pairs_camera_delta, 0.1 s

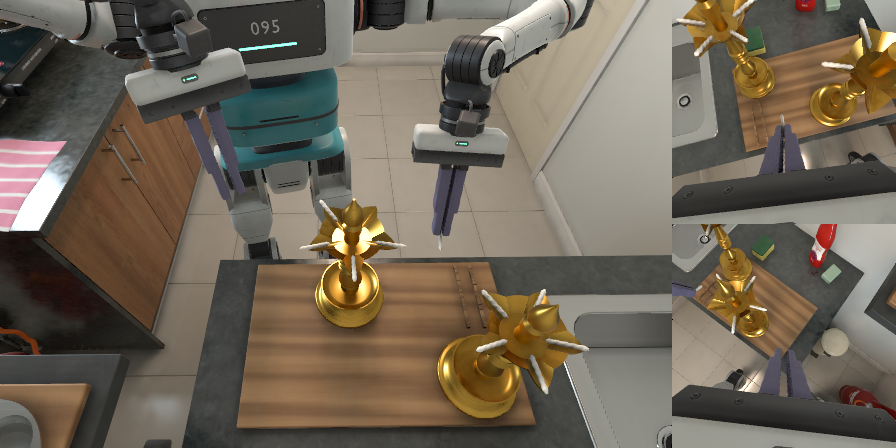R -149 -53 518, 17 80 58, -87 39 -29, 10. L 179 4 623, -3 87 50, -99 -8 7, 4. Base. Camera 675, -1 -59 -81

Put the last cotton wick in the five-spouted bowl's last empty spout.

R: position x=+0 y=+0 z=+0 | L: position x=-23 y=-36 z=-30 rotation rx=+3.1 ry=+7.3 rz=+9.0 grip=-4 | base forward=+0 left=+0 turn_left=+0.0
